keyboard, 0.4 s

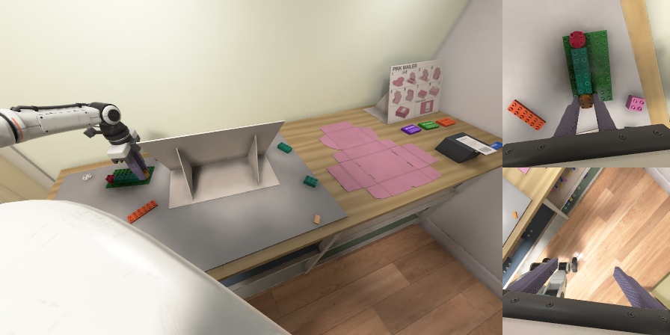R 442 256 -34, 0 100 0, 77 0 -63, 128. L -429 521 474, 0 100 0, -14 0 99, 30. Base. Head 30 46. Camera 563, 0 72 70, 100 0 0

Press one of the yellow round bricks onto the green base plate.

L> f7 x10
